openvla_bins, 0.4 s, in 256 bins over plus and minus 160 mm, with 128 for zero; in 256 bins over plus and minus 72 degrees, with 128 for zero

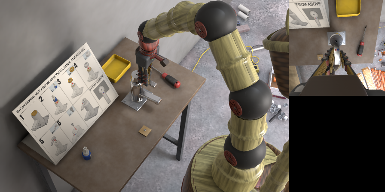R 6 -74 1673, -4 56 83, 57 -67 48, 21. Base. Camera 1493, 0 -58 -81

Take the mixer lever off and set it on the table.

108 137 95 130 134 137 22 128 128 128
